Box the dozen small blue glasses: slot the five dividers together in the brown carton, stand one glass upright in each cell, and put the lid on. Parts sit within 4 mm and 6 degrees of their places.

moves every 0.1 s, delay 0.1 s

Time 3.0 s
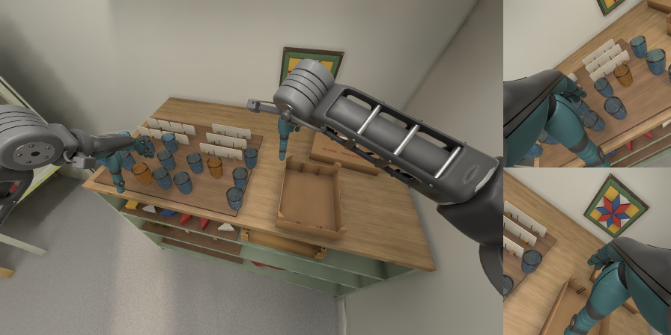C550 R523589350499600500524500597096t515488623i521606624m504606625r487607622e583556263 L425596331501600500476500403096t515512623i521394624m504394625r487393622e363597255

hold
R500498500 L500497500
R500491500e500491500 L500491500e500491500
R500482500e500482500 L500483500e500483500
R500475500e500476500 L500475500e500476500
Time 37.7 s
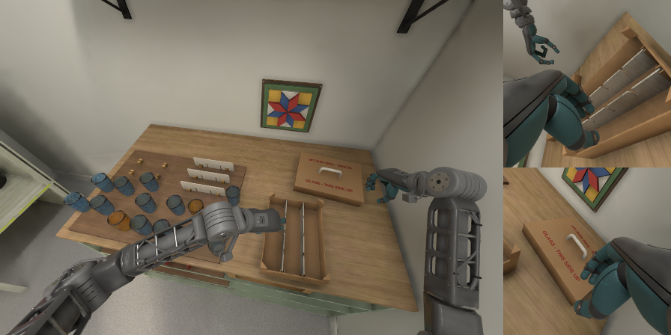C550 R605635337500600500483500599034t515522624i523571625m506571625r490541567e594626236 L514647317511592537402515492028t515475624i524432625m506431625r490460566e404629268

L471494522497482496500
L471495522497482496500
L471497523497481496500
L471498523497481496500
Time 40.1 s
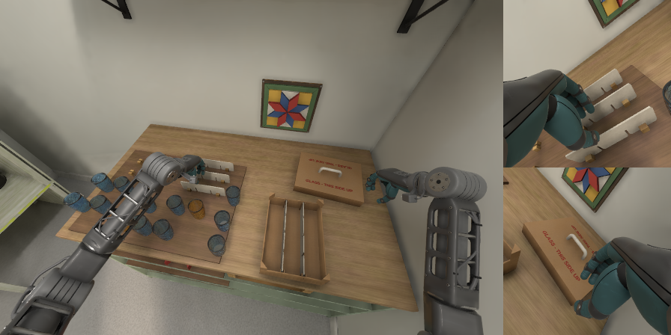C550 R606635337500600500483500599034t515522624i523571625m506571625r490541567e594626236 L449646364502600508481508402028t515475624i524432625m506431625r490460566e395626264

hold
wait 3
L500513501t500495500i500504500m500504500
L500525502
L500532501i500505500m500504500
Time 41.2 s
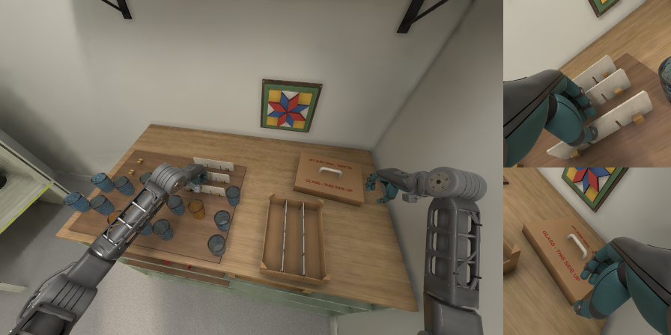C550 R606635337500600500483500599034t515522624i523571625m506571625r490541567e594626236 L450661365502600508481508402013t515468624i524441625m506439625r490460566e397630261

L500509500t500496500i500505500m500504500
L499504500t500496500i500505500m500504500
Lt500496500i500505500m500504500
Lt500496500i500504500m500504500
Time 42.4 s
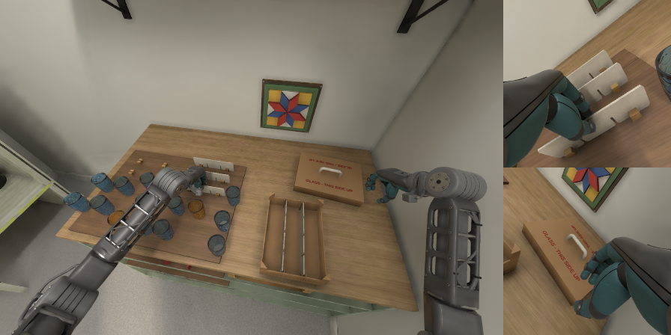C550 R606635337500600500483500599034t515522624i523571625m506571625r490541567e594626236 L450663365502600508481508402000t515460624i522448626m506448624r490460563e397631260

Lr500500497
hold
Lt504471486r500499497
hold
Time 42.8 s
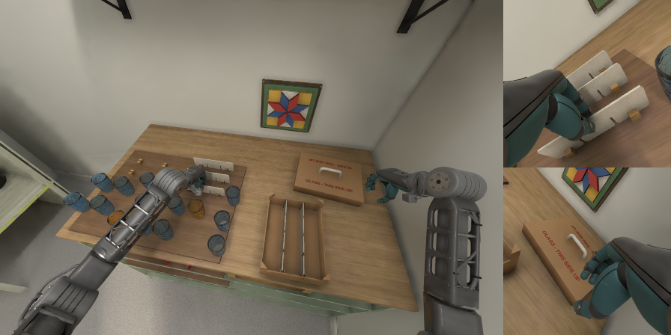C550 R606635337500600500483500599034t515522624i523571625m506571625r490541567e594626236 L450663365502600508481508402000t514460624i519448625m501448624r490459559e397631260

hold
Lt504471486i500517492r500503501
hold
hold
Li496517492r500501500
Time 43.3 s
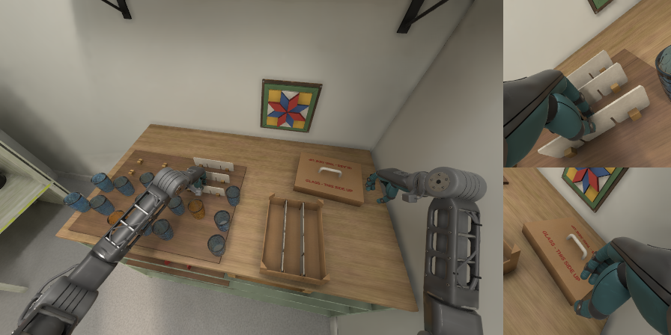C550 R606635337500600500483500599034t515522624i523571625m506571625r490541567e594626236 L449663365502600508481508402000t515460624i523449626m501448624r490461559e397631260

Li496515493
hold
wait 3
L500490500
L500479500
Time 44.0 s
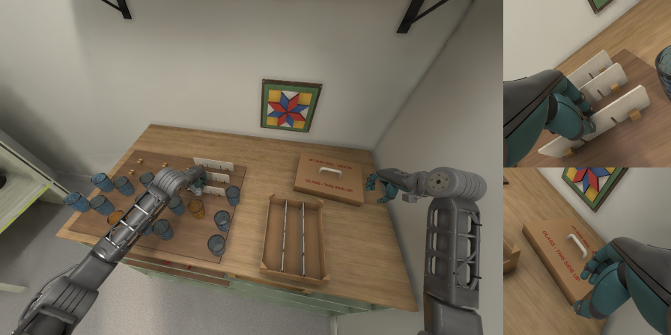C550 R606635337500600500483500599034t515522624i523571625m506571625r490541567e594626236 L450663365502600508481508402000t515460624i523449626m501448624r490462559e397631260

L501462500
L502450499
L507443496
L513444493
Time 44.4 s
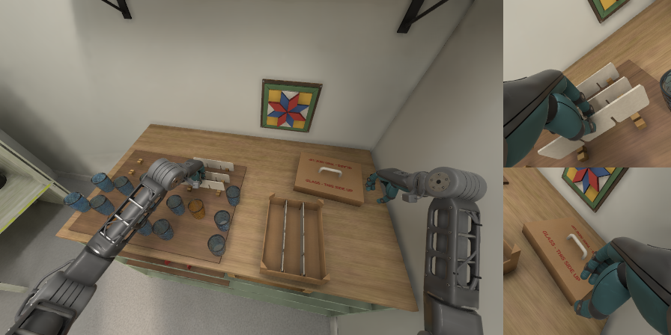C550 R606635337500600500483500599034t515522624i523571625m506571625r490541567e594626236 L450647364502600508481508402000t515460624i523448626m501449624r490462559e396626265

L526457485
L538472479
L548488473
L552496471500499500500
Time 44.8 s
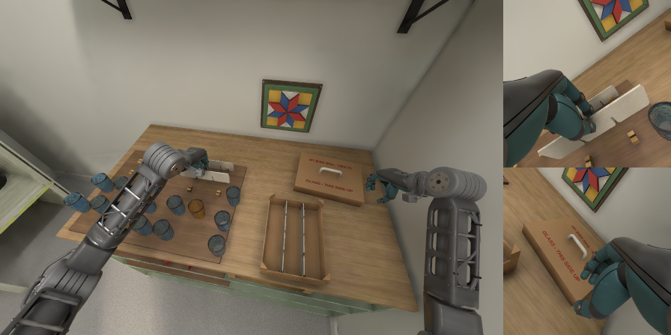C550 R605635337500600500483500599034t515522624i523571625m506571625r490541567e594626236 L459632359502600508481508402000t515460624i523448626m501449624r490462559e400625269

L553499471e526507508
L553500471
L552500471
L553500471
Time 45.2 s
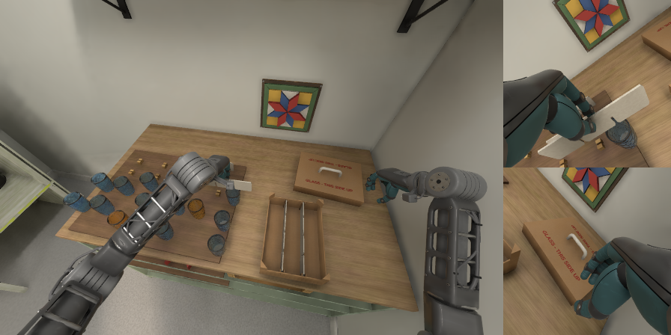C550 R605635337500600500483500599034t515522624i523571625m506571625r490541567e594626236 L483631346502600508482508402000t515460624i523448626m501449624r490462559e413629273

L552500471500499500500
L552500471
L552502471
L553504471
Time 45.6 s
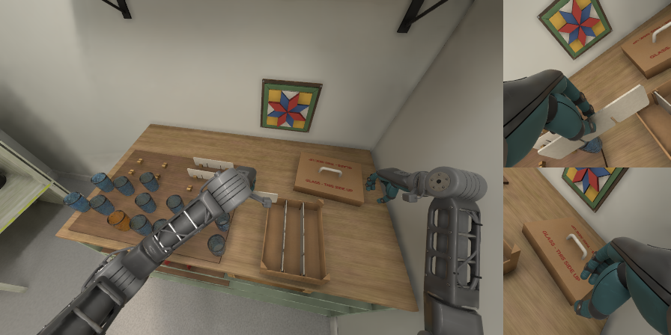C550 R605635337500600500483500599034t515522624i523571625m506571625r490541567e594626236 L504631335501600508483508402000t515460624i523448626m501449624r490462559e429631274

L553505471e535495506
L552507471500499499500e528486513
L550512473e526485513
L546518475e530493503
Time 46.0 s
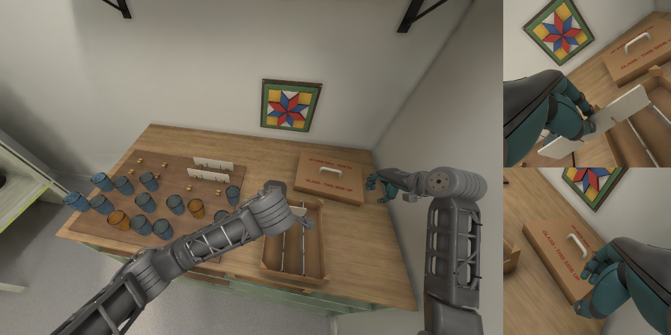C550 R606635337500600500483500599034t515522624i523571625m506571625r490541567e594626236 L525634323501600509484509402000t515460624i523448626m501449624r490462559e442627278

L536523480499500500500
L522523487
L509516495
L502507499
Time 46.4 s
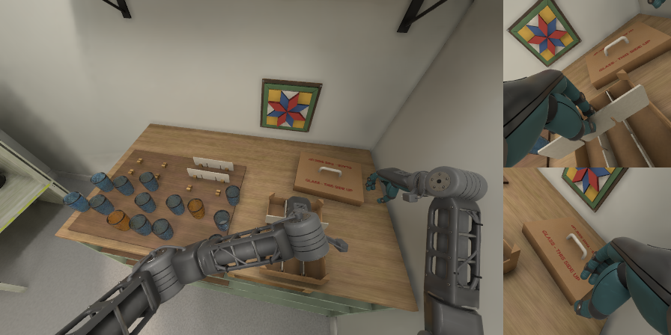C550 R606634337500600500483500599034t515522624i523571625m506571625r490541567e594626236 L538641316501600508484508402000t515460624i523448626m501449624r490462559e448628276

L500501500
hold
hold
L500508500498502500500
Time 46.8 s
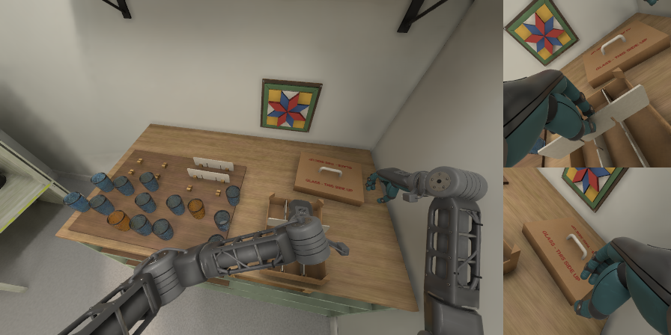C550 R606634337500600500483500599034t515522624i523571625m506571625r490541567e594626236 L539643316501600508484508402000t515460624i523448626m501449624r490462559e449629275

L501516501496503500500
L501519501
L500515500
L500513499
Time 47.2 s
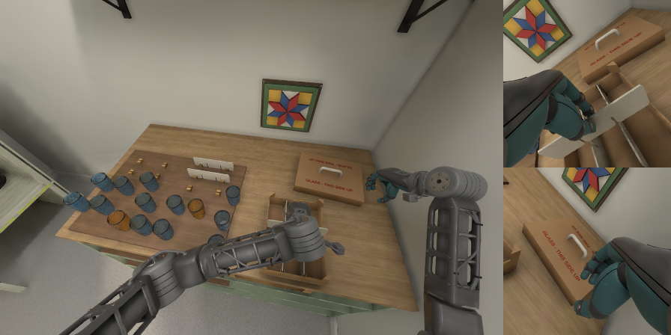C550 R606634337500600500483500599034t515522624i523571625m506571625r490541567e594626236 L539649316501600504481504402000t515460624i523448626m501449624r490462559e448630274

L500513500
L500513501
L500514500
L500515500
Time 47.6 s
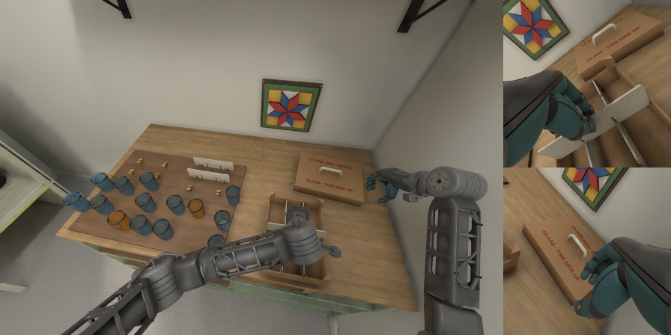C550 R606634337500600500483500599034t515522624i523571625m506571625r490541567e594626236 L539655316501600504481505402000t515460624i523448626m501449624r490462559e447632272

L500517500
L500517500
L500517500e496502498
L500515500
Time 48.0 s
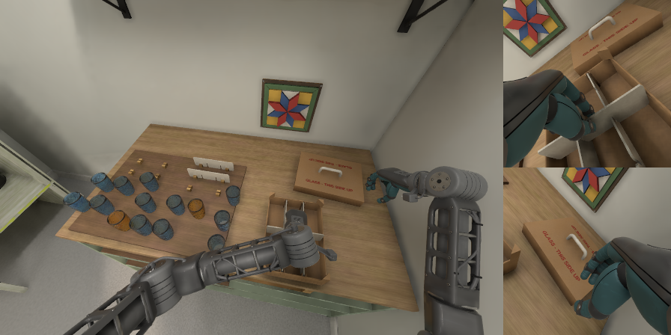C550 R606634337500600500483500599034t515522624i523571625m506571625r490541567e594626236 L539662316501600504481504402000t515460624i523448626m501449624r490462559e445633271

L500513500
L500508500
hold
hold
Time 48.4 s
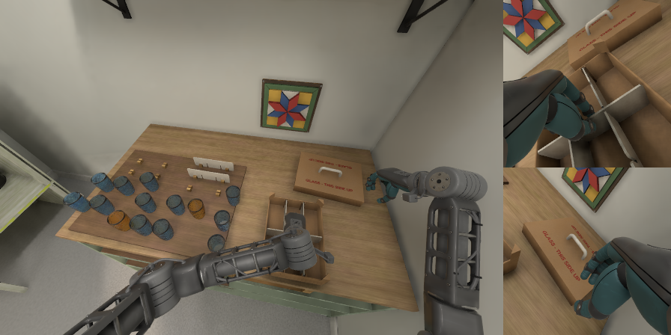C550 R606635337500600500483500599034t515522624i523571625m506571625r490541567e594626236 L539665316501600504481505402000t515460624i523448626m501449624r490462559e445634270

L500501500t502477490i497512495m503509495
L500502500t500492498i499504499m501503499
Lt500501500i500499500m499499500
Lt500503500i501497500m499497500
Lt500505500i500492501m498495500
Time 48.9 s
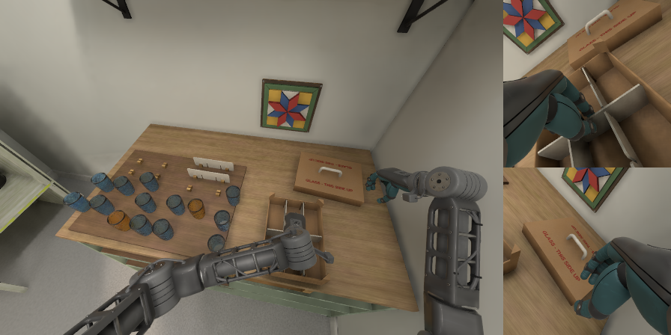C550 R606635337500600500483500599034t515522624i523571625m506571625r490541567e594626236 L539665316502600504481505402000t515462625i523447626m502448624r490462559e445634270

L500499500t500514499i501483499m500484500r500499503
L500490500t500512500i500485500m503487501r500499505
L498479502t500508500i500492499
L489468509i500499500m504497501r500499504
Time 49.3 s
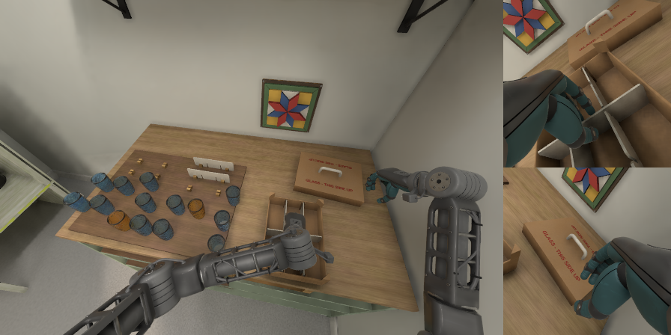C550 R606635337500600500483500599034t515522624i523571625m506571625r490541567e594626236 L539663316502600504481505402027t515474624i523431626m502433625r490461562e445633271

L477462518m503499500r500499503
L466465526t500499500r500499502e475488515
L459474531t500499500e468489514
L455483534
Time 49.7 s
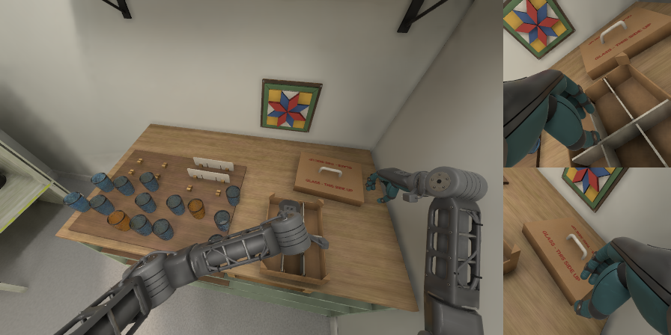C550 R606634337500600500483500599034t515522624i523571625m506571625r490541567e594626236 L529650324502600504481505402028t515475624i523432626m506432625r490460566e437629276

L454488535501500500500
L454492536
L454495536
L453497536
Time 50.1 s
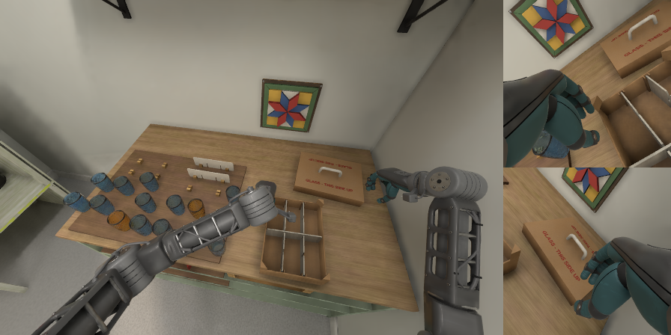C550 R606635337500600500483500599034t515522624i523571625m506571625r490541567e594626236 L513645336502600505481506402028t515475624i523432626m506432625r490460566e426627277

L453498536501500501500e467489501
L453500537e468488500
L453500537
L453500536
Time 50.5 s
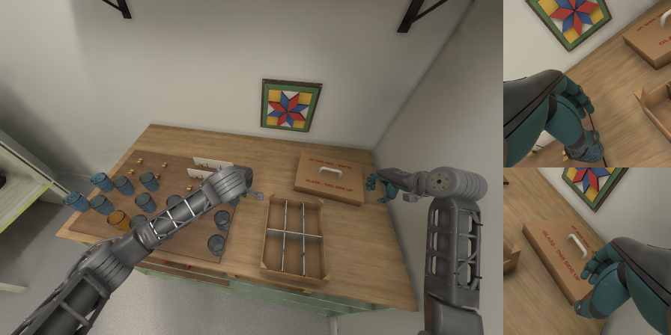C550 R605634337500600500483500599034t515522624i523571625m506571625r490541567e594626236 L491644352501600506481506402028t515475624i523432626m506432625r490460566e410622278

L453500536501501500500
L453500537
L453500537501500500500
L454501536
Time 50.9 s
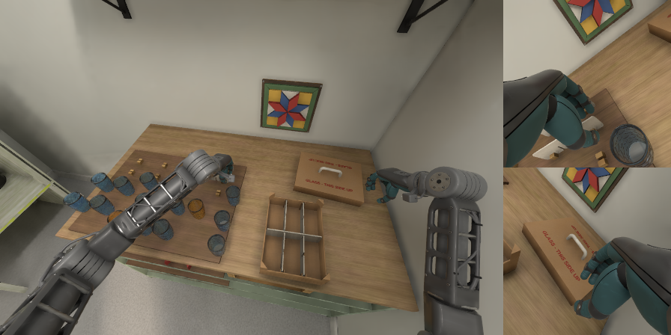C550 R605635337500600500483500599034t515522624i523571625m506571625r490541567e594626236 L474644365502600507480507402028t515475624i523432626m506432625r490460566e404619277

L455502535
L463504529501500500500
L472506521
L485505511
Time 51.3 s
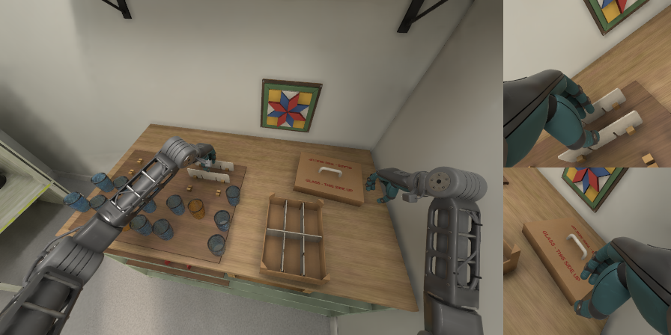C550 R605635337500600500483500599034t515522624i523571625m506571625r490541567e594626236 L457645379502600507480508402028t515475624i523432626m506432625r490460566e400615278

hold
hold
hold
hold
L501513500t500495500i500506499m500504500e500501499
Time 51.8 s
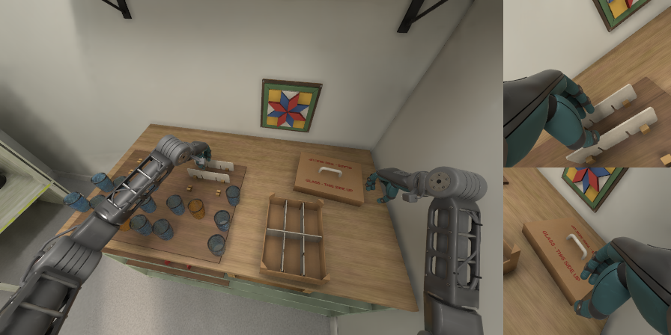C550 R606635337500600500483500599034t515522624i523571625m506571625r490541567e594626236 L453646382502600508480508402028t515475624i523432626m506432625r490460566e399615278

L501526501500499500500
L500532500t500495500i500506500m500504500
L500528500t500496500i500504500m500504500
L500523500t500496500i500504500m500504500
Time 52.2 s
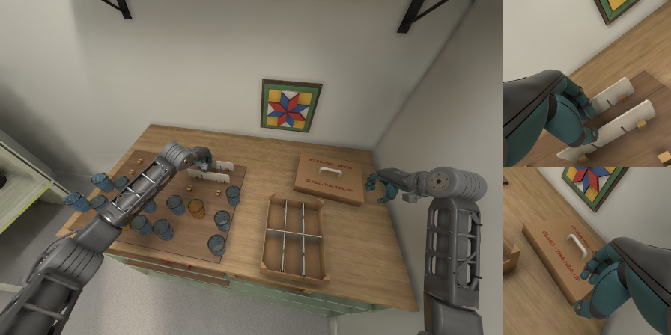C550 R606635337500600500483500599034t515522624i523571625m506571625r490541567e594626236 L453655382502600508481508402017t515469624i523438625m506436625r490460566e401618277

L500519500t500496500i500505500m500504500
L500514500t500496500i500504500m500505500
L500510500t500496500i500505500m500505500
Lt500496500i500505500m500505500
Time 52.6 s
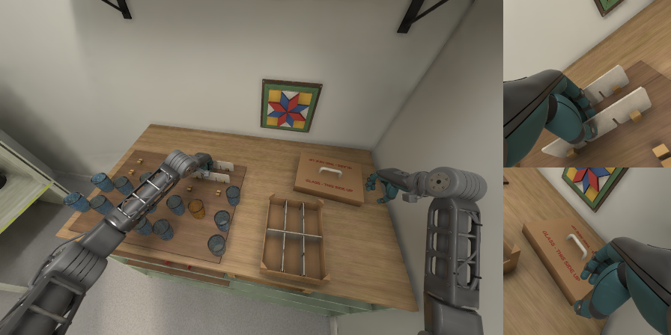C550 R606635337500600500483500599034t515522624i523571625m506571625r490541567e594626236 L453663382502600508481508402007t515465624i523443625m506442625r490460566e401619276

Lt500495500i500505500m500505500
Lt500495500i500504500m500505500
Lt500495498i499503499m500502499
Lt502483493i498508496m500506496r500499498
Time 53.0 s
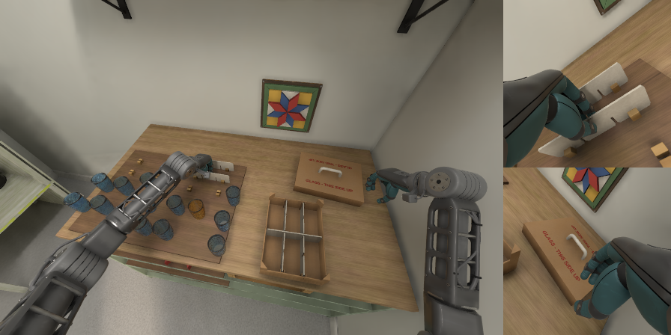C550 R606635337500600500483500599034t515522624i523571625m506571625r490541567e594626236 L453663382502600508481508402000t515462625i524447626m506447626r490460566e402620276

Lt503473487i497513493m499511493r500500497
Lt504471486i496515493m499512493r500500497
Li496516493m499513493r500500497
Lr500500497
